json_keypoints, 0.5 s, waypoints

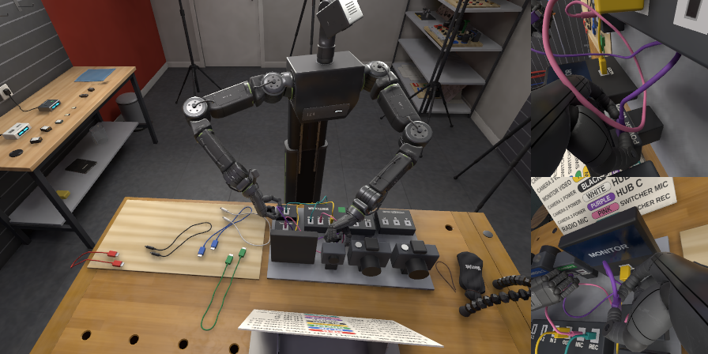R 477 -258 151, 7 92 -38, 84 -26 -48, 3, tips 15 26 91, 16 46 92, 6 37 53, -9 36 47, -18 35 43. L 608 -94 68, 74 -23 -63, 30 95 1, 11, tips 15 -23 90, 14 -56 92, 6 -37 62, -9 -34 54, -18 -33 49. Base. Camera 1132 -398 925, -73 10 -68, 16 99 -4
{"right": {"points": [469.2, -368.8, 196.1, 467.4, -254.9, 156.4, 487.1, -261.0, 145.2], "thumb": [14.9, 25.8, 90.8], "index": [15.7, 46.2, 92.2], "middle": [5.7, 37.5, 52.7], "ring": [-9.0, 36.2, 46.7], "little": [-18.3, 34.8, 42.9]}, "left": {"points": [519.1, -66.8, 143.4, 613.0, -79.3, 68.1, 603.9, -108.8, 68.0], "thumb": [14.6, -23.0, 90.4], "index": [14.3, -56.0, 92.1], "middle": [5.7, -36.8, 61.6], "ring": [-8.5, -34.2, 53.9], "little": [-18.2, -32.9, 49.3]}, "base": [0.0, 0.0, 0.000]}

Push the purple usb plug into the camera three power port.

{"right": {"points": [469.0, -368.7, 196.2, 468.7, -255.3, 155.6, 485.6, -260.4, 146.1], "thumb": [16.2, 38.0, 85.6], "index": [18.4, 33.3, 82.4], "ring": [-9.2, 36.5, 46.3], "little": [-17.7, 34.0, 43.7]}, "left": {"points": [509.6, -67.6, 147.6, 600.0, -74.8, 67.5, 592.2, -104.7, 67.4], "thumb": [14.3, -22.9, 90.4], "middle": [5.7, -36.8, 61.7], "ring": [-8.5, -34.2, 55.6], "little": [-17.4, -32.9, 49.2]}, "base": [0.0, -0.1, 0.000]}
